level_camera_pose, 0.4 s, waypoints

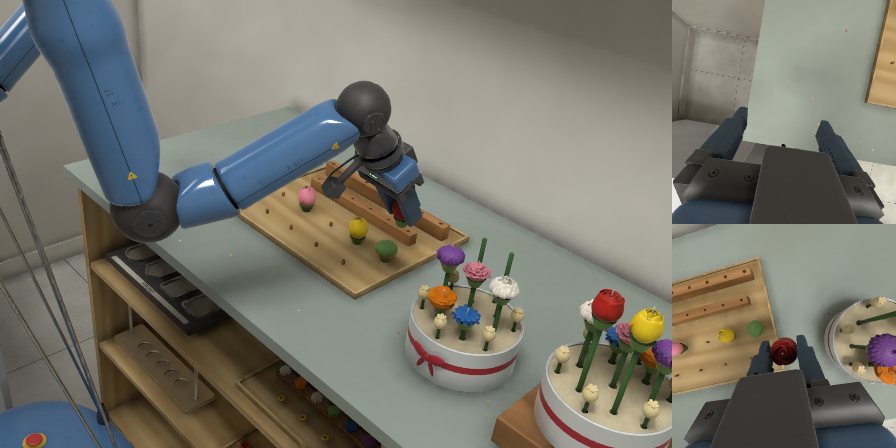R 156 571 1004, 39 87 32, 63 0 -78, 34. L -377 545 1374, 27 91 31, 69 4 -73, 94. Base. Camera 739, 4 52 86, 100 -8 0
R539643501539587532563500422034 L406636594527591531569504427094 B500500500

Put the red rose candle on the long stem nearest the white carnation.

R563629478538587532563500422025
